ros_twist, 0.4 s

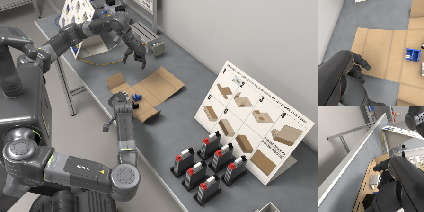R 378 116 38, 39 39 -84, -52 84 15, 72, tips 15 -13 123, 15 106 124, 6 44 74, -10 40 66, -22 39 59. L 468 311 124, -23 7 -97, -90 38 24, 51, tips 15 -1 125, 15 -92 125, 6 -43 75, -10 -41 66, -21 -40 59. Base. Camera 324 -851 1055, 15 67 -72, 97 -23 0

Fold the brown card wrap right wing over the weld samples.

right_twist: {linear: {x: 0.013, y: -0.072, z: 0.025}, angular: {x: 0.37, y: -0.25, z: 0.10}}
right_gripper: {position: 0.072}
right_thumb: {thumb_x: 0.000, thumb_y: 0.000, thumb_z: 0.000}
right_index: {index_x: 0.000, index_y: 0.000, index_z: 0.000}
right_middle: {middle_x: 0.000, middle_y: 0.000, middle_z: 0.000}
right_ring: {ring_x: 0.000, ring_y: 0.000, ring_z: 0.000}
right_little: {little_x: 0.000, little_y: 0.000, little_z: 0.000}
left_twist: {linear: {x: -0.099, y: 0.020, z: -0.046}, angular: {x: -0.05, y: -0.18, z: -0.64}}
left_gripper: {position: 0.051}
left_thumb: {thumb_x: 0.000, thumb_y: 0.000, thumb_z: 0.000}
left_index: {index_x: 0.000, index_y: 0.000, index_z: 0.000}
left_middle: {middle_x: 0.000, middle_y: 0.000, middle_z: 0.000}
left_ring: {ring_x: 0.000, ring_y: 0.000, ring_z: 0.000}
left_little: {little_x: 0.000, little_y: 0.000, little_z: 0.000}
cmd_vel: {linear: {x: 0.000, y: 0.000}, angular: {z: 0.000}}
